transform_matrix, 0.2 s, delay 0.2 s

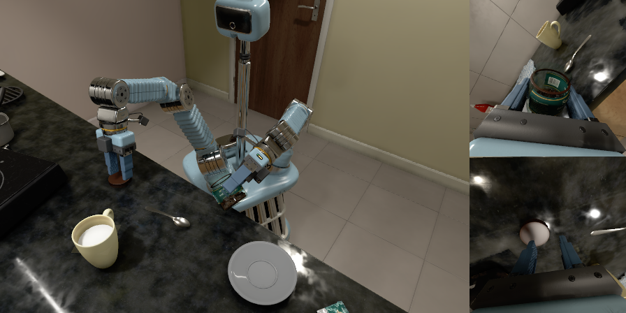R 260 -593 51, 18 -13 -97, 87 49 9, 46. L 500 -387 82, 24 -93 -28, -52 12 -85, 70. Camera 964 -658 611, -67 42 -62, 52 86 2
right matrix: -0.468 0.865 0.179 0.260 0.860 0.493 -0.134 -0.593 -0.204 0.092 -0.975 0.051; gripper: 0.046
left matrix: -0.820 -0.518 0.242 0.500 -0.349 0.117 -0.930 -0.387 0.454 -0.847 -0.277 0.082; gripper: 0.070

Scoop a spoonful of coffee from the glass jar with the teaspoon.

right matrix: 0.044 0.909 0.414 0.313 0.998 -0.018 -0.066 -0.581 -0.052 0.416 -0.908 0.069; gripper: 0.028
left matrix: -0.820 -0.518 0.242 0.499 -0.348 0.117 -0.930 -0.387 0.453 -0.847 -0.276 0.082; gripper: 0.061
